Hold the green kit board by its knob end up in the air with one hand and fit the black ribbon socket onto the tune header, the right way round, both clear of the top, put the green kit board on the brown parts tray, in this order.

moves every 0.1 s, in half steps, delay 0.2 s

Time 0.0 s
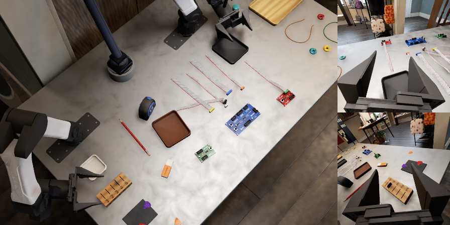C564 R445778326598520500497514401075 L559778464545516412412525459075

hold
R500500500473494499500 L498502494504504499500
R500500500428486499500 L494504487513510498495
R499500498391478498500 L491508477522516497500
R499500496372474499500 L488510469530522494497
R500500497370474498500 L488512465535528490500
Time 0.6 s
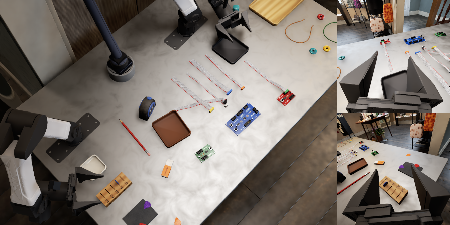C564 R445778327598520500502490400075 L558779462543519412411527463070

R500500497368474497500 L485514461538530491496
R500500497368472497500 L485512461538532488500
R500498497367472498500 L483514461538532488497
R502496496364472497500 L484514463537532486500
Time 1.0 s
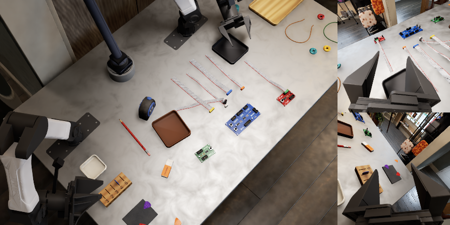C564 R445779327598520500516424437075 L556780456531534411409537482063

R503494498364474497500 L484514463536532485497
R508494501391474498500 L485514464535532483500
R519494506433474503500 L483514465535534480497
R531498513468470510500 L483514465535534480500
